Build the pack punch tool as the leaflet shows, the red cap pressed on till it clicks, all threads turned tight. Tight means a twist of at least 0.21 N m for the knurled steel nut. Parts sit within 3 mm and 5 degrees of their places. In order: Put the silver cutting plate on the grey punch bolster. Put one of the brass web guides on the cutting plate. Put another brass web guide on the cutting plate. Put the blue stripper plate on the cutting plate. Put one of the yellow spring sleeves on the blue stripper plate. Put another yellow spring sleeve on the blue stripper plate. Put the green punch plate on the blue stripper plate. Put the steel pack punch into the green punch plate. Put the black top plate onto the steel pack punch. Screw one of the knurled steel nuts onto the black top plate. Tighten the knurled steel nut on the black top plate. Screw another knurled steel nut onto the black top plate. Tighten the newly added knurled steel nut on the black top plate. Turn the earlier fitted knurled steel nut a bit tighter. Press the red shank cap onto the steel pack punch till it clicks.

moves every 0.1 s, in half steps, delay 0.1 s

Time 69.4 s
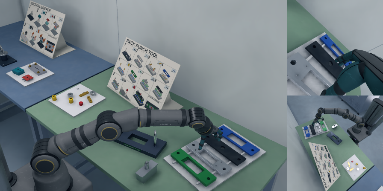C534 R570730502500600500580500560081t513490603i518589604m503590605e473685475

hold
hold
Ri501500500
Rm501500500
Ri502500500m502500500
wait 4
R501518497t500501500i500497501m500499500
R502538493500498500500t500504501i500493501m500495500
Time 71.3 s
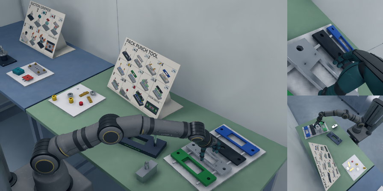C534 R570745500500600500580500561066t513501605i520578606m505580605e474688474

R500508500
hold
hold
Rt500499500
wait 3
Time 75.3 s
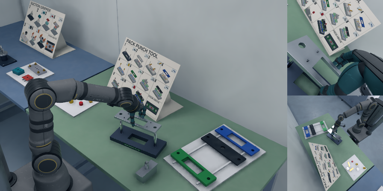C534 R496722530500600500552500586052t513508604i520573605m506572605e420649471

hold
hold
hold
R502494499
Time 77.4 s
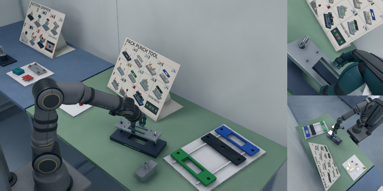C534 R496735529499600499549502587052t514508604i520573605m506572605e425650473

R500546500
R500544500
R500534500
R500522500
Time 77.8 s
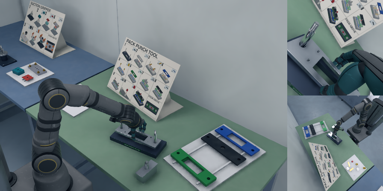C534 R496743529499600499549502587052t514508604i520573605m506572605e430651474

hold
R500502500t500528495i500486499
hold
hold
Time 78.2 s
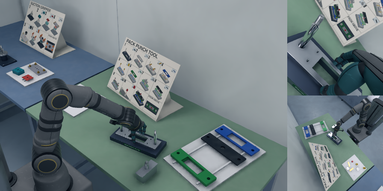C534 R496745529499600499549502587052t514508605i520573606m506572605e432651475

hold
R500500500t500515499i499493500m499492499
Rt500501500i500501500m500500501
Rt500499500m500501500
R501496497t500499500i500502500m500502500
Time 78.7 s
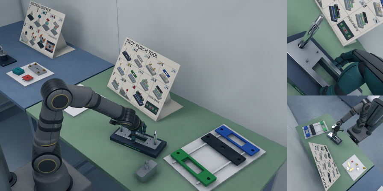C534 R496745529499600499550501587055t513506605i520573606m505573606e432651475

R501480497t500499500i500502500m500502500
R501458502t500498500i500503500m500503500
R498432513501500502500t500491500i500508500m500508500
R494418532499498504500t500489499i500509500m500511499
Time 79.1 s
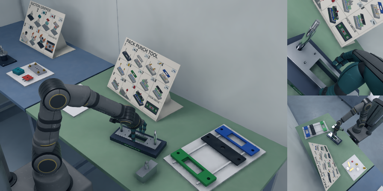C534 R496742529499600499549502587060t513504605i521577606m506576606e430651474

R485428564498498507500t500492500m500507500
R476448599497496511500t499497500i499501500m500502500
R467470623496496514500
R462480633495496516500t500501500
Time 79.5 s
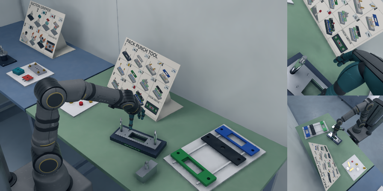C534 R493731540495600498548505588078t513494604i520584606m506584605e427650475

R456484633494498515500t500501500
R449488631492498513500
R441490627491500511500
R436494624490502509500
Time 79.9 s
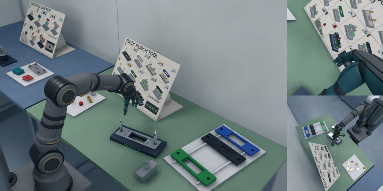C534 R485728562486599493546512588076t513495605i520583606m506584605e433653483

R431496622490504508500
R428498619489504506500
R423500616490506501500
R418502614491508499500
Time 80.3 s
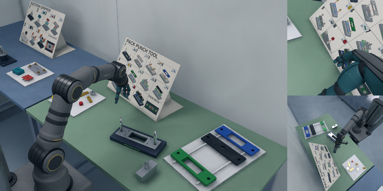C534 R474727582482597487546521586076t513495605i520583606m506584605e436658495

R414504611492510494500
R409504608494512494500
R407506602496514489500
R402508598500516487500
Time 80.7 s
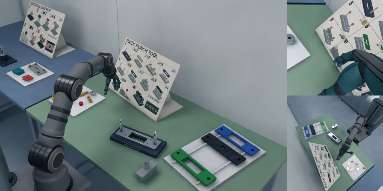C534 R459728600483597483552524582076t513495605i520583606m506584605e433666509

R395512592505516484500
R390516583509518482500
R384522568515518480500
R379526555521518480500
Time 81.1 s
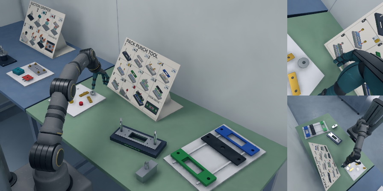C534 R442730615490598486562517577076t513495605i520583606m506584605e424677521

R386528538523516482500
R401524524523512486500
R436516511516508491500
R468508504
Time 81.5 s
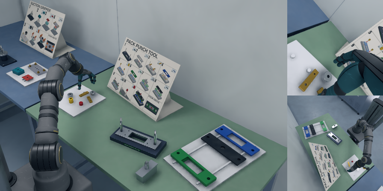C534 R424735622499600498569502572076t513495605i520583606m506584605e411680524

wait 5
R504498499
hold
hold
R500526500500502500500
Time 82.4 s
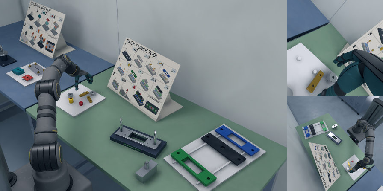C534 R422736622501600500570499571076t513495605i520583606m506584605e408680523

R497550503
R495562504
R495550504
R498536501
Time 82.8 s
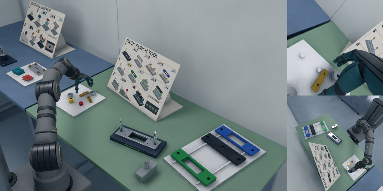C534 R421742623501600500571499571076t513495605i520583606m506584605e407682525

R500528500503500501500
R502522499
R502518499
R502512499
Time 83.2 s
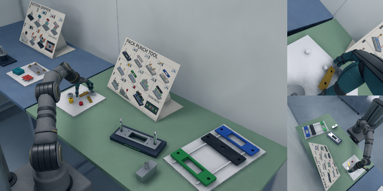C534 R421747623501600501571499571076t513495605i520583606m506584605e407684525

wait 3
Rt500505500i500496500m500495500
hold
Rt500505500
Rt500505500i500497500m500495500
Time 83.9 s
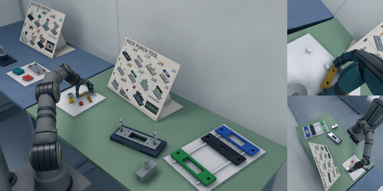C534 R421749623501600501571499571070t513498604i520580606m506582605e407684526

Rt500505500i500497500m500495500
Rt500505500i500497500m500495500
Rt500506500i500497499m500495500
Rt500506500i500497499m500495500
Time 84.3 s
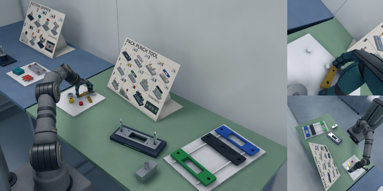C534 R421749623500600501571499571063t513502604i520576606m506578605e407684526

Rt500506500i500496500m500495500
Rt500506500i500494500m500495500
Rt500506500i500494500m500495500
Rt500506500i501500500m500495500
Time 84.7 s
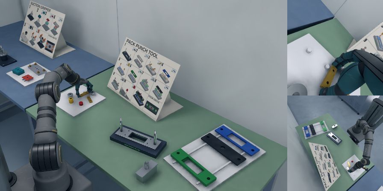C534 R421749623500600501571499571054t513505604i520571605m506573605e407684526

Rt500501500i500501500m500495500
Rt500502500i500499500m500499500
Rt500509500i500495500m500496500
Rt501517499i499491500m500493499
Rt501522498i499490499m499490498
hold
R503490497t502522497i499490499
